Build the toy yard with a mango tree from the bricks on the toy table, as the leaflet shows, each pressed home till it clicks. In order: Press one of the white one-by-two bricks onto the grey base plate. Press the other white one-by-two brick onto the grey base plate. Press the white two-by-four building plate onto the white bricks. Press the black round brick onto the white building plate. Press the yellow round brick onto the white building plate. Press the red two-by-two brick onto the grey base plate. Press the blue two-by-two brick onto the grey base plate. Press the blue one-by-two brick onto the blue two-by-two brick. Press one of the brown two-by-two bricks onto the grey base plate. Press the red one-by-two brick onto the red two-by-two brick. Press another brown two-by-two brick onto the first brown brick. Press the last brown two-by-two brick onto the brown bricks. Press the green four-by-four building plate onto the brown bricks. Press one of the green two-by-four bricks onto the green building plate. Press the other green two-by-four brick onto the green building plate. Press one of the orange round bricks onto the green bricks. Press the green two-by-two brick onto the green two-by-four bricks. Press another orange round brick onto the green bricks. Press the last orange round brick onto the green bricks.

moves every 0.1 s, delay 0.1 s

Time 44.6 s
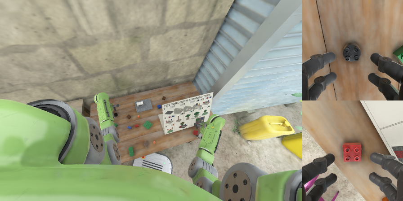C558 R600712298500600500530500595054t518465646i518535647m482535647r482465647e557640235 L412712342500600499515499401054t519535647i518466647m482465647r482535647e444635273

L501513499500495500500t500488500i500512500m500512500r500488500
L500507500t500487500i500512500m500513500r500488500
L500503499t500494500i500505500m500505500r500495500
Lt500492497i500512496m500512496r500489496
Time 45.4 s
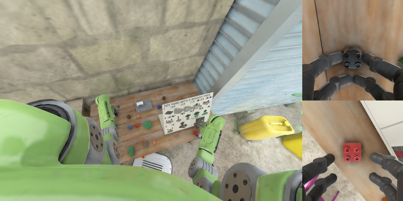C558 R600712298500600500530500595054t518465646i518535647m482535647r482465647e557640235 L412717342500600500521500402025t519520646i518479646m482495640r482506640e444636274

L501497500
L506487502
L515477506
L532476514500499500500
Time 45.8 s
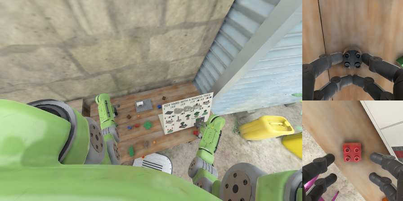C558 R600712298500600500530500595054t518465646i518535647m482535647r482465647e557640235 L414714343500600500521500402025t519520646i518479646m482495640r482505641e444636274

L548480523
L556485527
L557488527
L558489528500499499500
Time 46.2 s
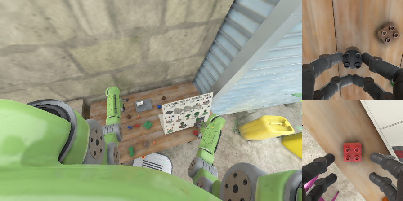C558 R600712298500600500530500595054t518465646i518535647m482535647r482465647e556640235 L431706351499600500522500402025t519520646i518479646m482495641r482505641e449633277

L558490528
L558491528500499499500
L556493526
L545500521
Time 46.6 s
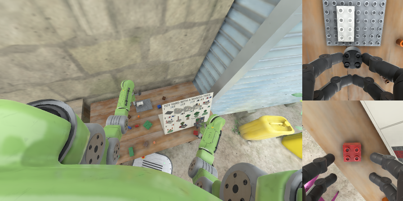C558 R600712298500600500530500595054t518465646i518535647m482535647r482465647e556640235 L460702365499600499523499403024t519520646i518479646m482495641r482505641e455629287

L532507515
L516511507
L504511501
L499507499
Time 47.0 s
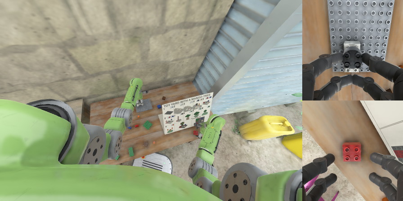C558 R600712298500600500530500595054t518465646i518535647m482535647r482465647e556640234 L472705370499600499524499403024t519520646i518479646m482495641r482505641e461625296

hold
hold
hold
L499502499
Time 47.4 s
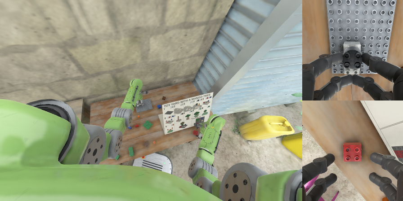C558 R600712298500600500530500595054t518465646i518535647m482535647r482465647e556640235 L472707370500600499524499403024t519520646i518479646m482495641r482505641e461626296

L499505499
L499506499
L500505499
L500505499
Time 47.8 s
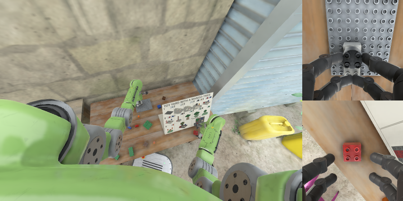C558 R600712298500600500530500595054t518465646i518535647m482535647r482465647e556640235 L471709370500600499523499403024t519520646i518479646m482495641r482505641e461626297

L499507498
L499509497
L499510497
L499509496
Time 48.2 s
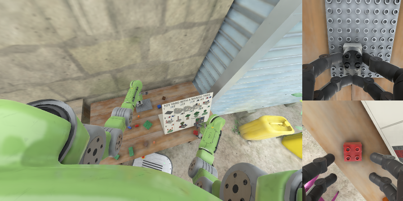C558 R600712298500600500530500595054t518465646i518535647m482535647r482465647e556640235 L471710371500600500523500403024t519520646i518479646m482495641r482505641e461626298

hold
hold
L499503498t500486495i500522492m500511494r500489494
L500499499t500499500i500501500m500501500r500499500
L500499499t500501500i500499500m500499500r500501500
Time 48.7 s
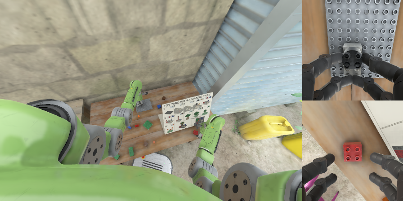C558 R600712298500600500530500595054t518465646i518535647m482535647r482465647e556640236 L471710371501600500524500403025t519520646i518479646m482495641r482505641e461626298

Lt500501500i500499500m500499500r500501500
Lt500501500i500499500m500499500r500501500
Lt500502500i500498500m500498500r500502500
Lt500507500i500494500m500487503r500513503
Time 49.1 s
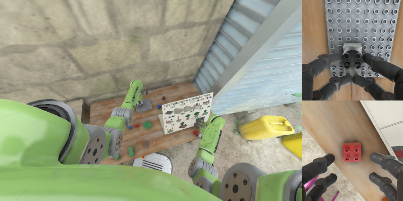C558 R600712298500600500530500595054t518465646i518535647m482535647r482465647e556640235 L472710370500600500523500403030t519522646i518477646m482493641r482507642e461626297

Li500493500m500484504r500516504
Lt500503500i500496500m500484504r500516504
L499498499i500500501r500510502
L494490496i500502500m500494501r500506501
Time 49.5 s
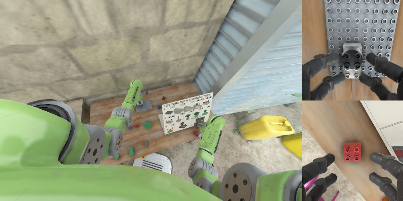C558 R600712298500600500530500595054t518465646i518535647m482535647r482465647e556640235 L472710370500600499523500403042t519529646i518470646m482479645r482521645e461626297

L486480490m500497501
Re501499501 L470481479i500501500m500498501e488512474
L453489468500501500500
L443497461
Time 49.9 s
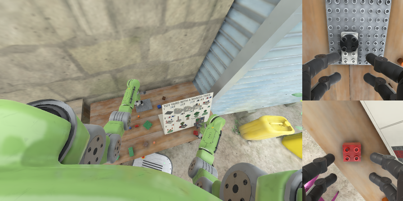C558 R600712298500600500530500595054t518465646i518535647m482535647r482465647e556640234 L465704366500600500524500403039t519528646i518472646m482473646r482527646e457628290

L441501460499501500500
L442502461499502500500
L442502461500502501500
L444503459500502501500
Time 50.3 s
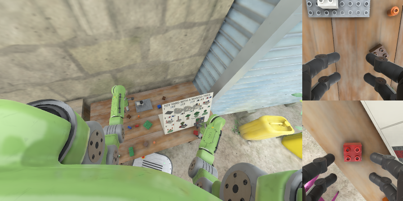C558 R600712298500600500530500595054t518465646i518535647m482535647r482465647e557640235 L440703350501600500521500402039t519528646i518472647m482473647r482527646e451633274

R500500499 L446503456499502501500
L451502451499502501500
L456502445500502501500
L463503440500502501500
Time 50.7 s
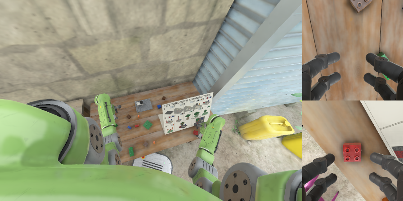C558 R600712298500600500530500595054t518465646i518535647m482535647r482465647e556640235 L419704335501600500519500402039t519528646i518472647m482473647r482527646e449635262

L470503436
L476504434499501501500
L480505434499502501500
L484507444
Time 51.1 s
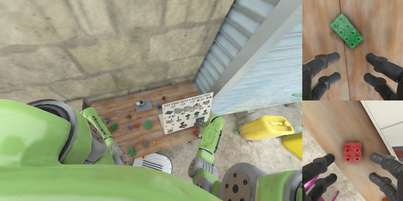C558 R600712298500600500530500595054t518465646i518535647m482535647r482465647e557640235 L403705306501600501517501401039t519528646i518472647m482473647r482527646e456636250

L488510457
L493512474
L497514489
L498509497
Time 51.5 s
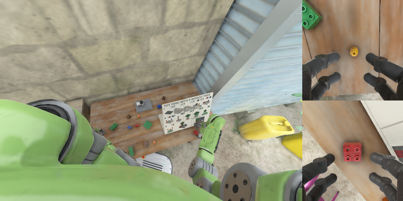C558 R600712298500600500530500595054t518465646i518535647m482535647r482465647e556640235 L398709288500600501515501401039t519528646i518472647m482473647r482527646e462637246

hold
L500500499
hold
hold
hold
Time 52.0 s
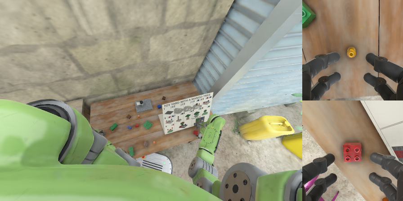C558 R600712298500600500530500595054t518465646i518535647m482535647r482465647e556640235 L397712286500600500515500401039t519528646i518472647m482473647r482527646e462637246

R500509498t500504500i500495500m500495500r500505500 L500508501t500496500i500504500m500505500r500496500
R500517497t500510500i500490500m500490500r500510500 L500516501t500491500i500510500m500510500r500491500
R499514498t500512500i500488500m500488500r500512500 L500514500t500489500i500512500m500512500r500489500
R500507500t500512500i500488500m500488500r500513500 L500507500t500489500i500512500m500512500r500489500
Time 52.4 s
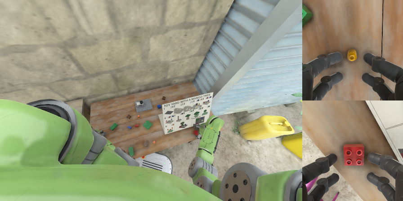C558 R600716298500600500530500595047t518469646i518531647m482531647r482469647e557640235 L397715287500600500515500401032t519524646i518476647m482476647r482524646e461638247

Rt500506500i500494500m500494500r500506500 L500503500t500497499i500505498m500505498r500496499
Rt500507498i500488496m500488496r500512496 Lt500489496i500517493m500518493r500483494
Rt500517493i500474489m500476489r500524489 Lt500501500i500501500m500503500r500497500
Rt500526488i500462480m500465481r500535481 L500499499t500493498i500509497m500509497r500491497
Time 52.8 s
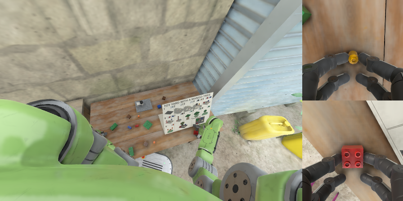C558 R600718298500600500530500595028t518479646i518522646m482517645r482483645e557641236 L398717287500600500515500401011t519514645i518487645m482492644r482509644e461638247

Rt500527487i500462480 Lt500483493i500523489m500517491r500483491
Rt500529486i500461479m500478488r500522488 Lt500474486i500536478m500530480r500470480
R499497499 L500498500i500535479m500527482r500473483
R498484501t500528487r500521488 L504487507t500475486i500536478m500528482r500472482
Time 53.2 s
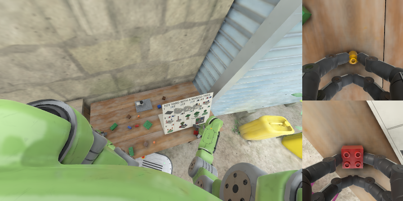C558 R600718298500600500530500595025t518480646i518521646m482505640r482495640e557641236 L398717287500600500515500401009t519513645i518488645m482496643r482506643e461638247

R496468506500499500500 L509477517500501500500e500498497
R492452515500496500500 L518478536500503500500e493500499
R486443522500493500500e503495512 L527484553500504499500e493500501
R483439528500491500500 L532488562500504499500
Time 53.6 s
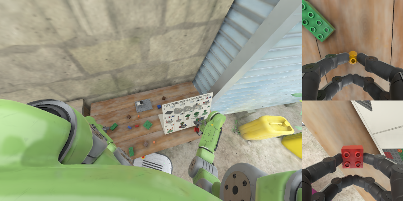C558 R597702302500600500526500597025t518480646i518521646m482505641r482495641e556639236 L403709299499600500512500401009t519513645i518488645m482496643r482506643e460638246

R482439530499490500500 L533492563500505499500
R481439530499489501500 L535492563500506499500
R481440530500488501500 L539493559500506499500
R482439530500488501500e505464530 L543492557501506499500e494498519
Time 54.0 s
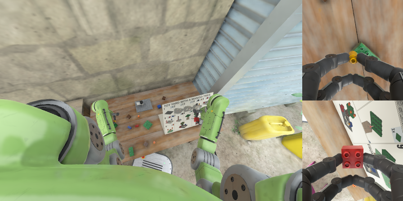C558 R590679313501600500513500599025t518480646i518521646m482505641r482495641e559633245 L417706322499600498506498400009t519513645i518488645m482496643r482506643e453637255

R482439529500489501500e503476518 L546491554501506499500e496494538
R482439529500490500500 L549491552500506498500
R483442530499491500500 L552492549500506499500
R486453522499494501500e498435516 L554494548500506499500e504495524
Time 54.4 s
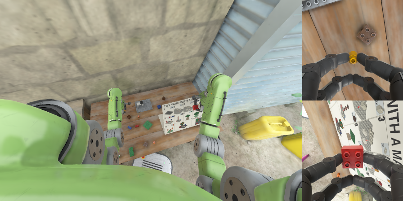C558 R581650328501600500495500600025t518480646i518521646m482505641r482495641e560620258 L439703348499600498495498400009t519513645i518488645m482496643r482506643e451635271

R490468514500496501500e498453508 L552496545501505499500
R494483506 L543502537500503499500
L531508526
L517512513501501499500
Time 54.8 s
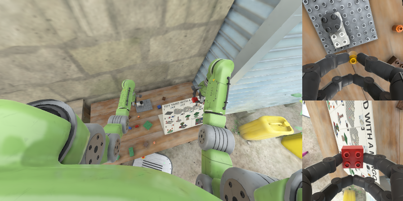C558 R578639334500600500489500599025t518480646i518521646m482505641r482495641e559601262 L460704365499600498489498401009t519513645i518488645m482496643r482506643e456632288

R501499498 L505511504
L500507499
hold
hold
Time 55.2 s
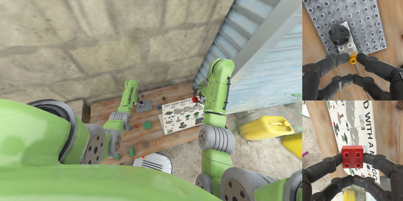C558 R578639333500600500489500599025t518480646i518521646m482505641r482495641e559601262 L462708368500600498489498401009t519513645i518488645m482496643r482506643e457631293

hold
hold
hold
L500502499
L501504499
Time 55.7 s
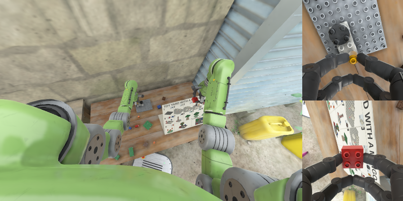C558 R578639334500600500489500599025t518480646i518521646m482505641r482495641e559601262 L462708368500600499489499401009t519513645i518488645m482496643r482506643e457631293

L501504499
L500504499
L500506498
L500506498
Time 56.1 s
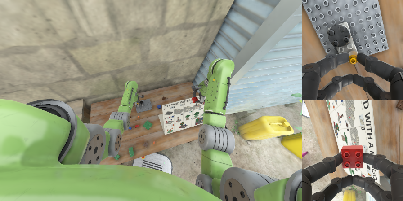C558 R578639334500600500490500599025t518480646i518521646m482505641r482495641e559601262 L463710368500600499489499401009t519513645i518488645m482496643r482506643e457631293

hold
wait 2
L500500499t500487494i500520491m500515492r500485492
L500499499t500499500i500501500m500501500r500499500
L500499499t500501500i500499500m500499500r500501500
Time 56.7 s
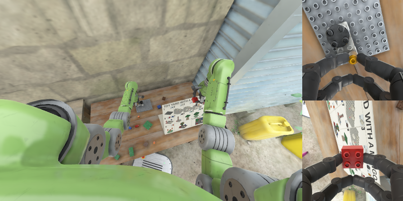C558 R578639334500600500489500599025t518480646i518521646m482505641r482495641e559601263 L462711368500600499489499401008t519513645i518488645m482496643r482506643e457631294

Lt500501500i500499500m500499500r500501500
Lt500501499i500499499m500499499r500501499
Lt500502500i500498500m500498500r500502500
Lt500503500i500497500m500498500
L501497499m500498500r500502500
L507486499500504500500t500508501i500492501m500487502r500511502
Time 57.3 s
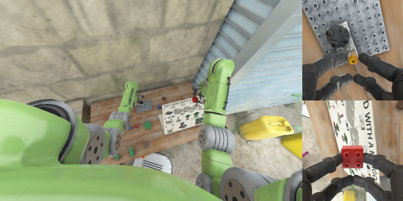C558 R578639334500600500490500599025t518480646i518521646m482505641r482495641e559601262 L463711368500600499489499401017t519517645i518484646m482492643r482509643e457631293

L515477499501510499500t500514501i500487501m500480503r500519503
L528480498502523497500t500516501i500484501m500477503r500522503
L538487497503537495500i500487500m500483501
L539493497504544495500r500510500
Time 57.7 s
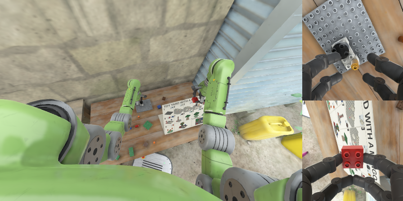C558 R578639334500600500490500599025t518480646i518521646m482505641r482495641e559601262 L472704367503600501464501407045t519532647i518471647m482473646r482528646e459631291

L535497498505544495500m500495500r500505500
L532499498506544496500
L531499498507544496500
L530499498508545496500
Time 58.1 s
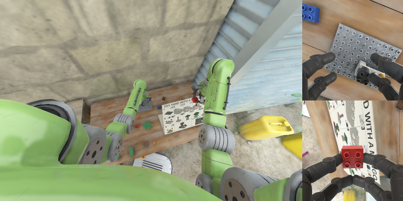C558 R578639334500600500489500599025t518480646i518521646m482505641r482495641e559601262 L487702367511599504414511450054t519535647i518465646m482466646r482535646e463632289

L529499497509545497500
L529499498511544497500
L529500498511544497500
L530500498512544498500
